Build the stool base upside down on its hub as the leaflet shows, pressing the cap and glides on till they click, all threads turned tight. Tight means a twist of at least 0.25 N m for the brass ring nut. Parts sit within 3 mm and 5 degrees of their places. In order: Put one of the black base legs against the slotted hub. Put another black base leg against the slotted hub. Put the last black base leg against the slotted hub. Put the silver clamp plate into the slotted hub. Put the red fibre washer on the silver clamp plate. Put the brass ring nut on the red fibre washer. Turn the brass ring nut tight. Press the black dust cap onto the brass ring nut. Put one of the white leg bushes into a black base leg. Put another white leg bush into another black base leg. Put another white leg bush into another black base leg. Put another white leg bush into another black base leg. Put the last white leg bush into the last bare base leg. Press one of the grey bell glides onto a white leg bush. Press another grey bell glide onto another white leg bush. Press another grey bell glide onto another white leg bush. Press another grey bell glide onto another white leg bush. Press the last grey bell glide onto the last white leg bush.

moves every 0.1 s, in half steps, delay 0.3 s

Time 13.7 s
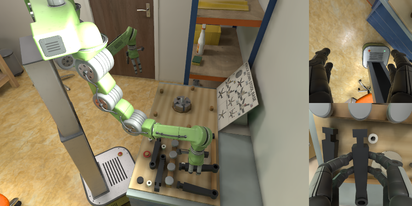C544 R544723376500600499505501600024t518481646i518521646m482520646r482481645e473678404 L458708562500600500549500413126t518574647i518426647m482426647r482574647e401662513

R481478623500440502500
R479490625502438502500
R479496625502438502500
R479498625502438502500
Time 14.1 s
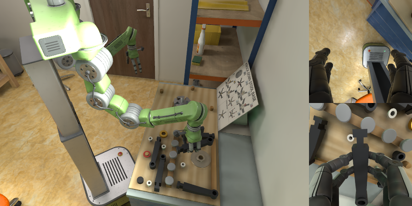C544 R541714399501600498465502594024t518481646i518521646m482520646r482481645e468676412 L458708563500600500549500413126t518574647i518426647m482426647r482574647e402662513

R479498625502438500500
R479500625502438500500
R479498625502438500500
R479498625502438500500
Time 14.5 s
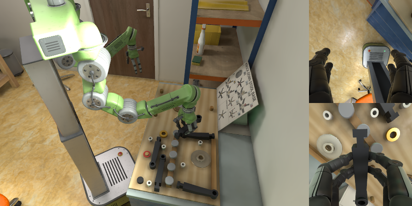C544 R537713426501600499427501568024t518481646i518521646m482520646r482481645e464675420 L458708563500600500549500413126t518574647i518426647m482426647r482574647e401662513

R479498625502438500500
R479498625502438500500
R479498623502438500500
R479498625502438500500
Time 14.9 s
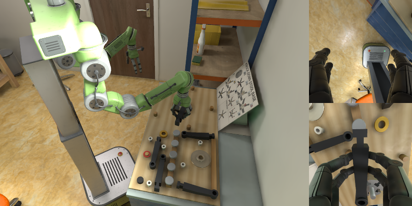C544 R534713454501600499404501528024t518481646i518521646m482520646r482481645e464674427 L458708563500600500549500413126t518574647i518426647m482426647r482574647e401662513

R479498625502438500500
R479498623502438500500
R479498623504438499500
R479500623504438499500
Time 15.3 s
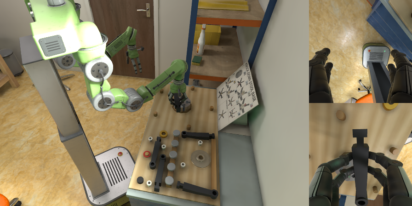C544 R530714480501600499402501482024t518481646i518521646m482520646r482481645e468672438 L458708563500600500549500413126t518574647i518426647m482426647r482574647e401662512

R482508614502442500500
R485532585502456500500
R490554552504474499500
R493554521504488499500
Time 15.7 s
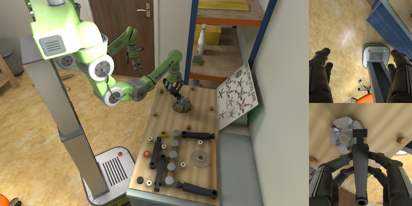C544 R526715507501600500419500441024t518481646i518521646m482520646r482481645e473666452 L458708563500600500549500413126t518574647i518426647m482426647r482574647e401662512

R499538504
R500520498
hold
R497498496
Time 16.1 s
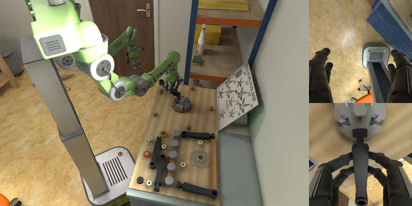C544 R525725514500600500427500431024t518481646i518521646m482520646r482481645e474668456 L458708563500600500549500413126t518574647i518426647m482426647r482574647e401662512

hold
hold
R499500496
R501502494
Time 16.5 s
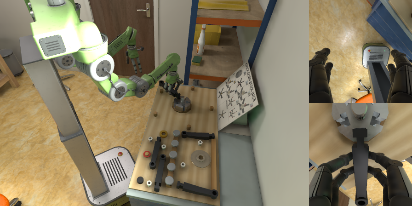C544 R525726514501600501427501432024t518481646i518521646m482520646r482481645e473668455 L457708563500600500549500413126t518574647i518426647m482426647r482574647e401662512

R501506496
R502508498
R500508498
R497508496
R498508498
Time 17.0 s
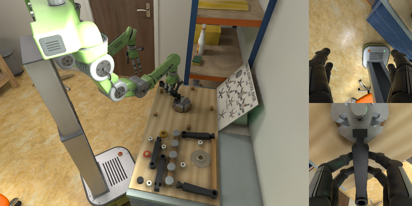C544 R526728514501600501427501432024t518481646i518521646m482520646r482481645e474669455 L457708563500600500549500413126t518574647i518426647m482426647r482574647e401662512

R500508498
R500508498
R497510496
R500510498502502500500
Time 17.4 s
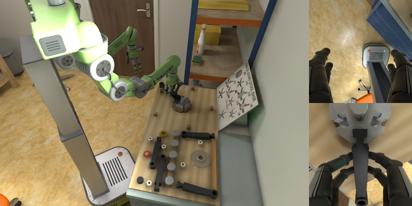C544 R526730514501600501427501432024t518481646i518521646m482520646r482481645e474669455 L457708563500600500549500413126t518574647i518426647m482426647r482574647e401662512

R500508498
R500508498
R500508500500504500500
R500508500500506500500
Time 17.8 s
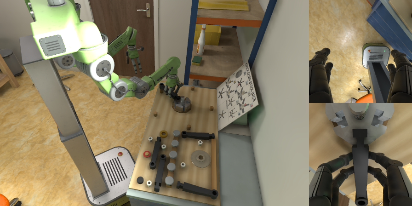C544 R526733514501600502426502432024t518481646i518521646m482520646r482481645e474670455 L457708563500600500549500413126t518574647i518426647m482426647r482574647e401662512

R500508500
R500510498502504500500
R500508498
R498508498
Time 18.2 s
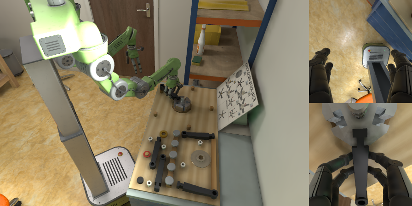C544 R526735514501600501425501434024t518481646i518521646m482520646r482481645e474670456 L458708563500600500549500413126t518574647i518426647m482426647r482574647e401662512

R498506498500500500500
hold
hold
Rt500524489i500465482m500467484r500531485
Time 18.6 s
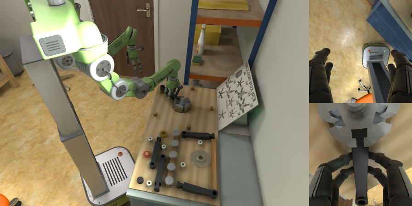C544 R526737514501600502424502435024t518481646i518521646m482520645r482481645e474670456 L457708563500600500549500413126t518574647i518426647m482426647r482574647e401662512

R498500498t500509497i500487496m500488496r500511496
Rt500499500i500500501m500500501r500500501
R500502498t500499500i500501500m500501500r500499500
Rt500499500i500501500m500501500r500499500
R498496498t500498499i500501499m500501499r500498499
R498474498t500494500i500505500m500505500r500494500
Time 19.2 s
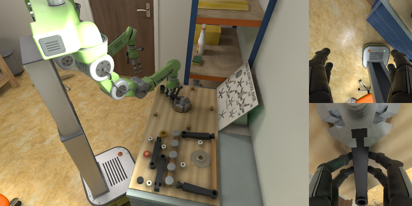C544 R526737514501600502424502435028t518478646i518523647m482522646r482479646e474670456 L457708563500600500549500413126t518574647i518426647m482426647r482574647e401662512

R501450494500498500500t500492500i500507500m500507500r500491500
R510428474498494500500t500494501r500493501
R520418450494488503500i500503500
R535430426493480505500
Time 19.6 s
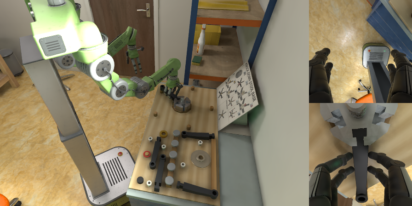C544 R527732514501600502424502435038t518473646i518527646m482526646r482474646e474669455 L458708563500600500549500413126t518574647i518426647m482426647r482574647e401662512

R546454406491476506500
R550478395488474504500
R551492391486472504500
R551498389486470504500
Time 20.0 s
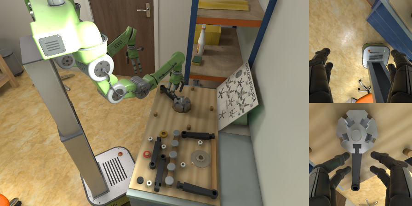C544 R533718499499600498433497426044t518470647i518530646m482530646r482470647e477666450 L457708563500600500549500413126t518574647i518426647m482426647r482574647e401662512

R549498391486470502500
R550498393488470500500
R549500391488472500500
R549500391486472500500
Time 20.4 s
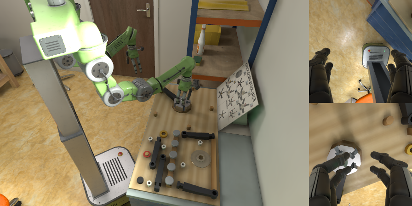C544 R544717475498599489451489414044t518470647i518530646m482530646r482470647e480664442 L458708563500600500549500413126t518574647i518426647m482426647r482574647e401662512

R550502393486472500500
R550508393488472498500
R545518400489472498500
R536534419491478497500
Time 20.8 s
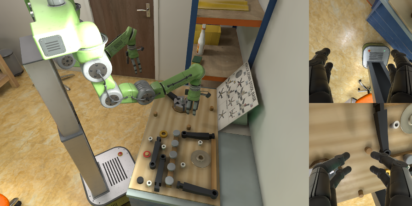C544 R555717452500598480470481406044t518470647i518530646m482530646r482470647e484662435 L457708563500600500549500413126t518574647i518426647m482426647r482574647e401662512

R525546443493484497500
R511546470
R502536489498498498500
R500518498
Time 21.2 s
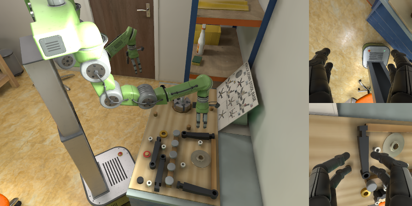C544 R564724433505597474486475404044t518470647i518530646m482530646r482470647e486664430 L458708562500600500549500413126t518574647i518426647m482426647r482574647e401662512

hold
hold
Re498484500
hold
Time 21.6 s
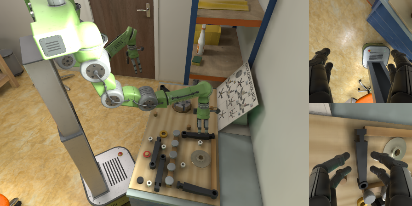C544 R565729432505596473487474404044t518470647i518530646m482530646r482470647e486666429 L458708563500600500549500413126t518574647i518426647m482426647r482574647e401662512

hold
R501520496500500498500e502498500 Le502502502
R502538489
R502540488
